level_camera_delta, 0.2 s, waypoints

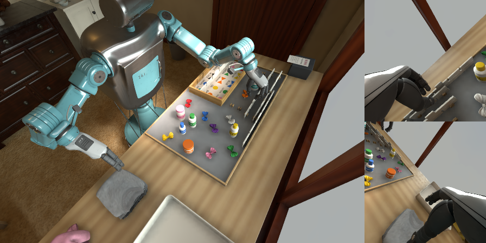R -298 551 252, 0 100 0, 90 0 -44, 96, tips 15 -12 123, 21 106 124, 4 106 125. L 292 614 580, 0 100 0, -81 0 58, 16, tips 15 -31 124, 21 -62 125, 4 -62 125. Base. Camera 763, -5 81 59, 100 7 0

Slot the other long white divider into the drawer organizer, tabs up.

R500501500t500500500 L523509470500500500501t500500500m500500500 B500500500
